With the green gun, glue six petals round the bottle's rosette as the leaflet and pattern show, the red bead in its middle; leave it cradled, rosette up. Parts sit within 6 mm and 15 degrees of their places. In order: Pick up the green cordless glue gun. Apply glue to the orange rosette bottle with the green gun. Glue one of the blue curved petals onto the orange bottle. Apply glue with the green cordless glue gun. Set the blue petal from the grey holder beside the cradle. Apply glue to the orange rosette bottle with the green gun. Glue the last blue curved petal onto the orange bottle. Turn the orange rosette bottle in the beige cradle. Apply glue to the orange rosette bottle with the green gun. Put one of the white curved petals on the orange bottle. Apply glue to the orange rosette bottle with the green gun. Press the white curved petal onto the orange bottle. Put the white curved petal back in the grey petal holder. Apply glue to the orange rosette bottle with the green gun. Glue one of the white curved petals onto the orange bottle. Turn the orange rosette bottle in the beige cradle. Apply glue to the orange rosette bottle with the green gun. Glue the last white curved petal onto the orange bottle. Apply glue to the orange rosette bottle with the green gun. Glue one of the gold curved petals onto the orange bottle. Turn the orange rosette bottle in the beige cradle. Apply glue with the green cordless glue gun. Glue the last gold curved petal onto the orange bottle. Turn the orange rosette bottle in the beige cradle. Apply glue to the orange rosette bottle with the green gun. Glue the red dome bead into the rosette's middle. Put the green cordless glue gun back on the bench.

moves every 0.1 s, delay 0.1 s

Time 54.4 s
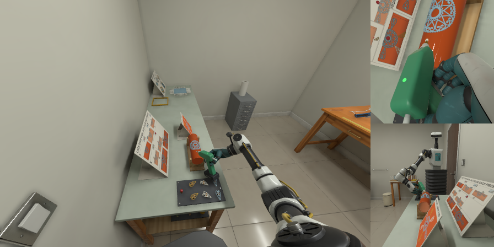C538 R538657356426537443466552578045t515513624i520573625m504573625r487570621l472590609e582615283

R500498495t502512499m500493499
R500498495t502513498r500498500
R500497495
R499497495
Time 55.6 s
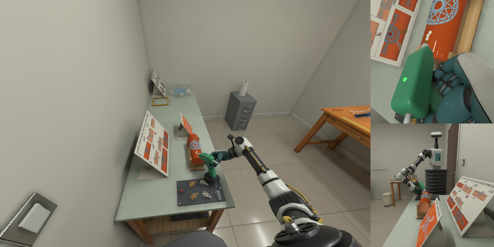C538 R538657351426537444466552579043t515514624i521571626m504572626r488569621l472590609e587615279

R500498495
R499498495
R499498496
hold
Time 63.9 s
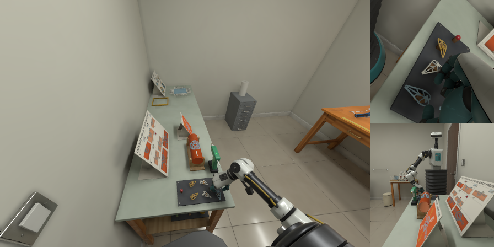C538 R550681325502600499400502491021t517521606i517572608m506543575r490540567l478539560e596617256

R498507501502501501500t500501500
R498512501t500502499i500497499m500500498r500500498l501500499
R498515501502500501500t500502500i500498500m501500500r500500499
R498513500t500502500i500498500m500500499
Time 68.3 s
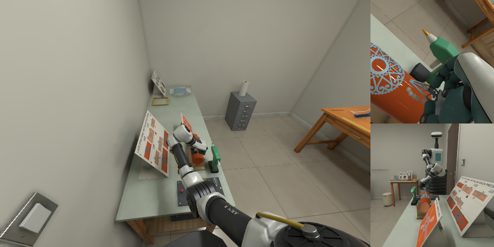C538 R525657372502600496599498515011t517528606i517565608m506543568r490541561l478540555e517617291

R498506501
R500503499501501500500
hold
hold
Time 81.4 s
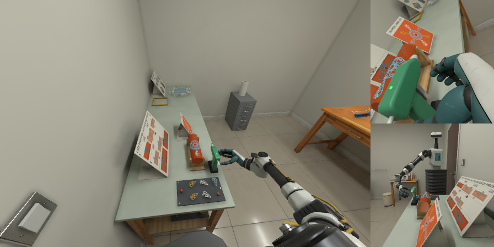C538 R561663368406534508510503599075t515502624i521592626m504591625r488592622l472593608e599609270

R485502501500503500500
R483503502
R484504502500502500500
R485504502
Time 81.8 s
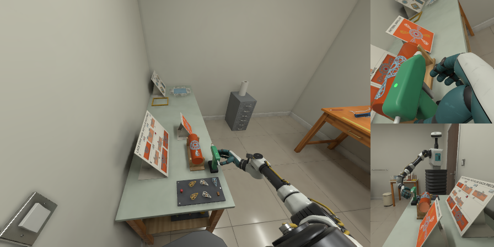C538 R556665369407534511512503599075t515502624i521592626m504591625r488592622l472593608e597612268

R486503501
R488502501
R491501500
R495500500
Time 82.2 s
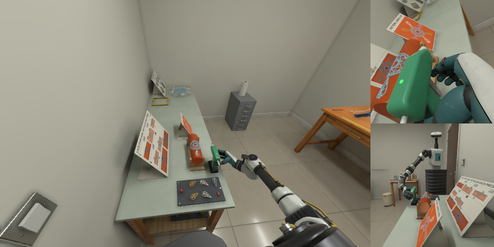C538 R551667370407534511513503599075t515502624i521592626m504591625r488592622l472593608e594615268

hold
hold
Rt500505500i500497500m500495500r500496500l500496501
hold
Rt500505500i500497500m500495500r500496500l500495501
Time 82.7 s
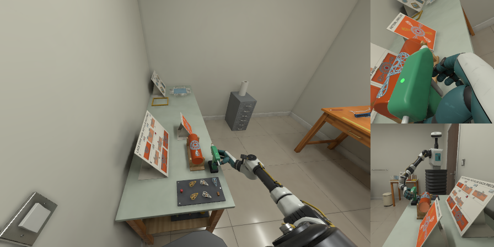C538 R550667370407534511513503599073t515503624i521591626m504590625r488591622l472592608e593615268

Rt500501500i500497500m500495500r500495500l500493500
Rt500499500i500497500m500495500l500494500
Rt500499500i500496500m500495500r500495500l500495500
Ri500496500m500495500r500495500l500494500
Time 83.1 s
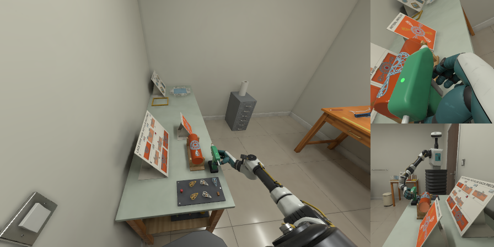C538 R550667370407534511513503599065t515505624i521587626m504583625r488585622l473583609e593615268

Ri500496500m500495500r500495500l500494500
Ri500496500m500495500r500495500l500495500
Ri500496500m500495500r500495500l500494500
Ri500496500m500495500r500495500l500494500
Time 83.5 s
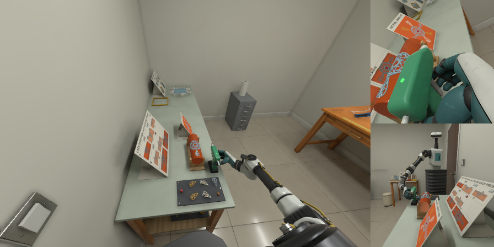C538 R550667370407534511513503599060t515505624i521582626m504577625r488579622l472577609e593615268

Ri500495500m500495500r500495500l500495500
Ri500495500m499500500r500495500l500495500
Ri500494500m500501500r500494500l500495500
Ri500494500r500494500l500495500
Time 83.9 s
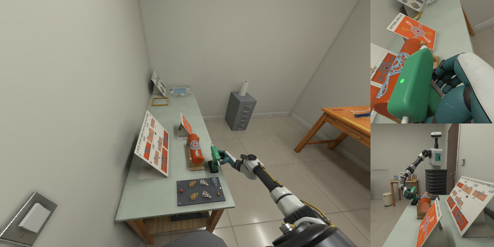C538 R550667370407534511513503599056t515504624i521577626m504574626r488573622l472570609e593615268

Ri500494500r500499500l500495500
Rt500505500i500498499m500499499r500498499l500503500
Rt500508500m500498499
hold
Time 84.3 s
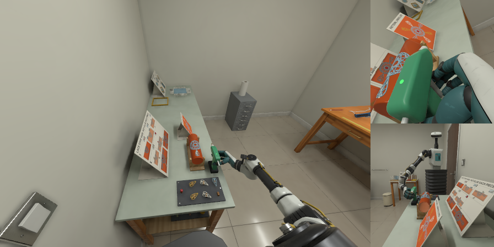C538 R550667370407534511513503599054t515504624i521572626m504575625r487570622l472565609e593615268

R499498499i500497500m500498500r500499500
hold
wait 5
R498498500
hold
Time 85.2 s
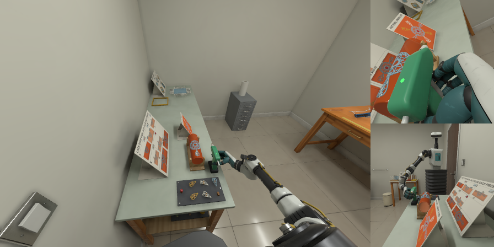C538 R550667370407534512513503599051t515506624i521572626m504573625r487570622l472570609e593615268

hold
hold
R499496500
R499493500
R499487500
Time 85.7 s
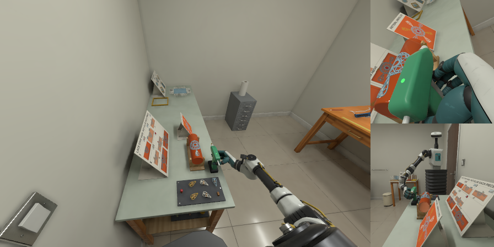C538 R550666370407534511513503599051t515506624i521572626m504573625r487570622l472570609e593615268

R499479499
R497467501499499499500
R495457502497498498500
R492446505496496496500
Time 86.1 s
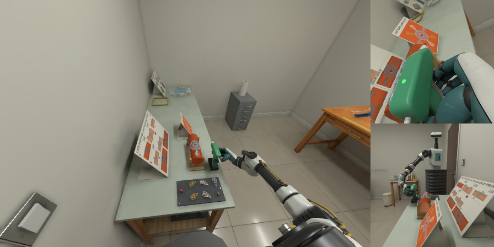C538 R549655370407535510512505599051t514507624i521572626m504573625r487570622l472570609e599610266

R489440506494496495500
R484436508494497494500
R481436509494500494500
R477437510495504495500
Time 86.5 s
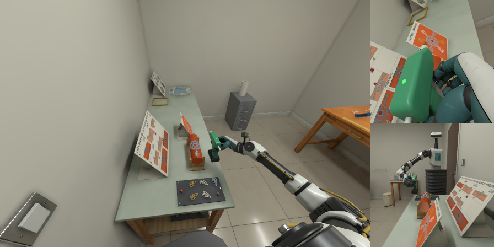C538 R545635373409542503508511599051t514507624i521572626m504573625r487570622l472570609e605602268

R474439511497507496500t503505501r501498499
R470440511499511498500
R469441509500515500500
R472444506502519502500
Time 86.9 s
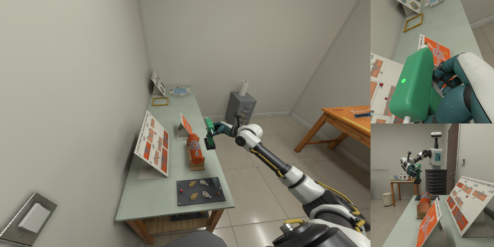C538 R535612377412547511520514597050t515507625i521572626m504573625r488570622l472570609e604601273

R475447503504520503500
R482460501503517504500
R488472499502512504500t500504500r500499500
R495486499501506502500
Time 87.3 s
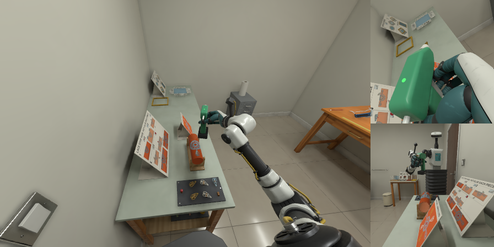C538 R528594380416543534542512590050t516507625i521572626m504573625r488570622l472570609e588614278

R498494499501502501500
hold
hold
hold
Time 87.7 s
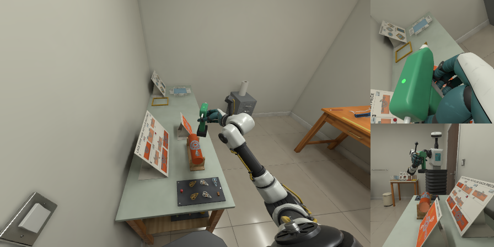C538 R527592380417541537545512588050t515507625i521572626m504573625r487570622l472570609e584617279

hold
hold
R498498498
R498498498
hold
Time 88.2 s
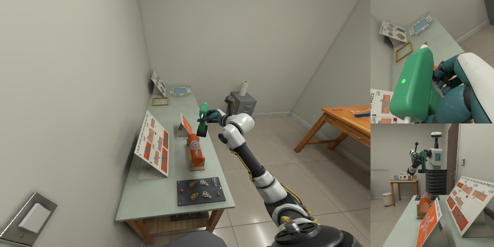C538 R527592380417541537545512588050t515507625i521572626m504573625r487570622l472570609e584617279

hold
hold
B499498501
B498497503
B496495505
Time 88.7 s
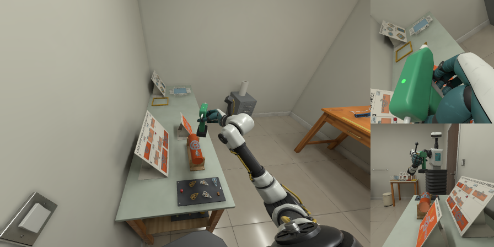C538 R527592380417541537545512588050t515507625i521572626m504573625r487570622l472570609e584617279

B495493507
B494491509
B493489510
B492488512
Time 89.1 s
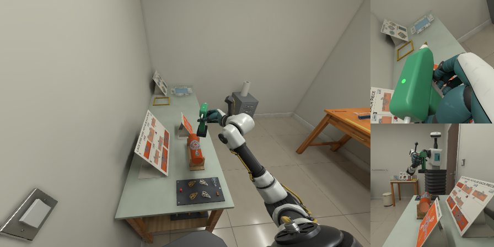C538 R527592380417541537545512588050t515507625i521572626m504573625r487570622l472570609e584617279

B491486513
B490485515
B489483516
B488481518
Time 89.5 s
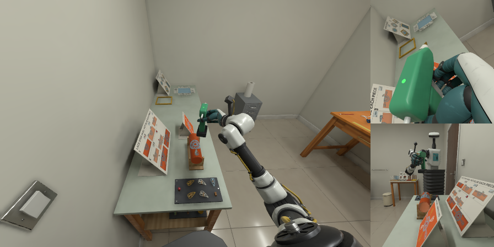C538 R527592380417541537545512588050t515507625i521572626m504573625r487570622l472570609e584617279

B487479520
B486478521
B485476523
B484475524
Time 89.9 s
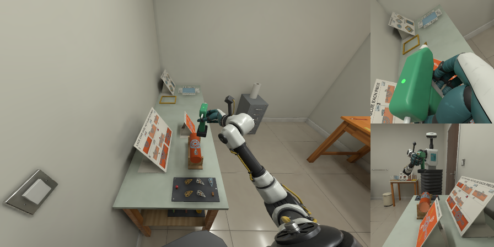C538 R527592380417541537545512588050t515507625i521572626m504573625r487570622l472570609e584617279

B483474525
B483473526
B482471527
B481469529
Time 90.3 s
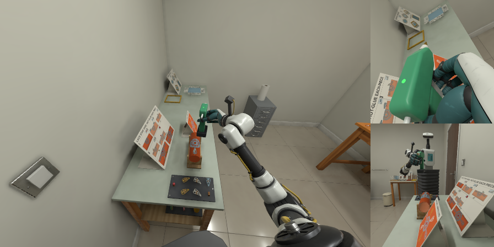C538 R527592380417541537545512588050t515507625i521572626m504573625r487570622l472570609e583617279

B480469530
B479468531
B479466532
B479466533
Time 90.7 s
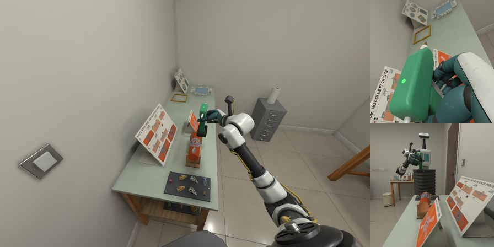C538 R527592380417541537545512588050t515507625i521572626m504573625r487570622l472570609e584617279

B478465534
B477463535
B477463535
B476462536
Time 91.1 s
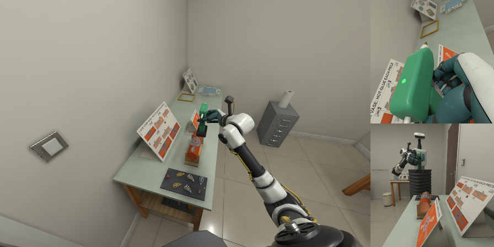C538 R527592380417541537545512588050t515507625i521572626m504573625r487570622l472570609e584617279

R499498499 B476461537
B475460538
B475460538
B475460538
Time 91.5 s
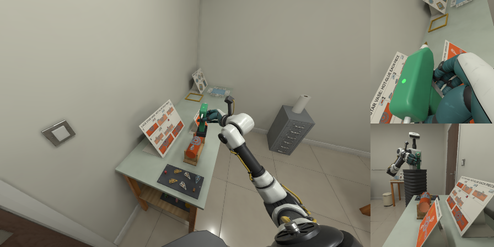C538 R527592380417541537545512588050t515507625i521572626m504573625r487570622l472570609e583617279

B475459539
B475460538
B475459539
B475459539
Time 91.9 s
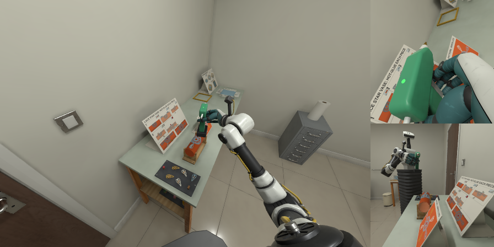C538 R527592380417541537545512588050t515507625i521572626m504573625r487570622l472570609e585617280

B474459539
B474459539
B475459539
B475459538
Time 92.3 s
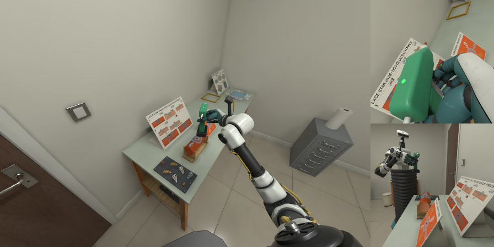C538 R527592380417541537545512588050t515507625i521572626m504573625r487570622l472570609e583617279

B475459538
B475460538
B475461538
B476461537
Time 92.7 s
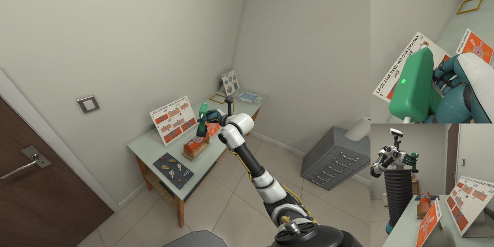C538 R527592380417541537545512588050t515507625i521572626m504573625r487570622l472570609e583617279

B476461537
B476462536
B477464534
B478464534
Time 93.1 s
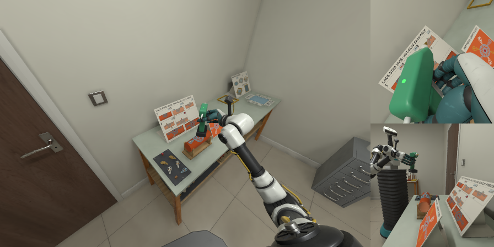C538 R527592380417541537545512588050t515507625i521572626m504573625r487570622l472570609e583617279

B478464534
B479466533
B480468531
B480468530
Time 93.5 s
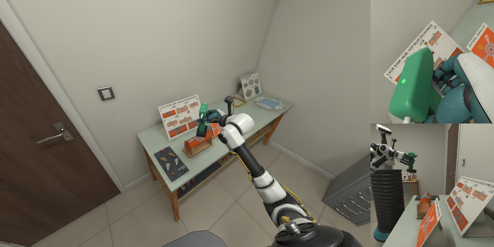C538 R526592380417541537545512588050t515507625i521572626m504573625r487570622l472570609e583617279

B480469529
B481471528
B482472527
B483473525
